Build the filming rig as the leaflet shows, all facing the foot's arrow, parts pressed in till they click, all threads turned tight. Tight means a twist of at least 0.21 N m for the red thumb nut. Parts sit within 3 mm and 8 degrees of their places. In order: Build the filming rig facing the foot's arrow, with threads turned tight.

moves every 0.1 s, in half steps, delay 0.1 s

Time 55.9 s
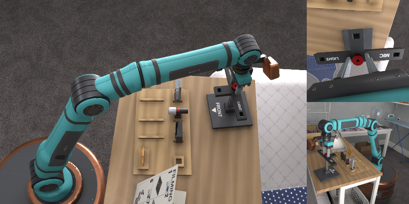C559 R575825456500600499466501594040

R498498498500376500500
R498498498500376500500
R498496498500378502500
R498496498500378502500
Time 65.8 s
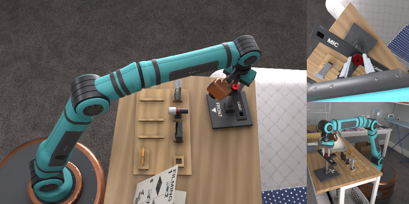C559 R575826456501600500573499432030

R498500498500530500510
R498500498500464500500
R498498498500412500500
R498496498500382500500
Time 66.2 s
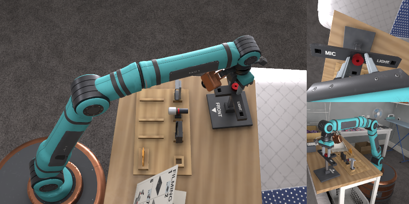C559 R575826456500600500553500415040

R498496498500372500500
R498496498500370500500
R498496498500370500500
R498496498500370498500
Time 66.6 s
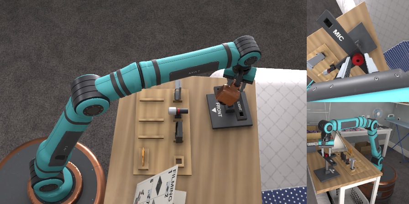C559 R575826456500600500597500478040

R498496498500370498500
R498496498500370498500
R498496498500370500500
R498498500500372500500
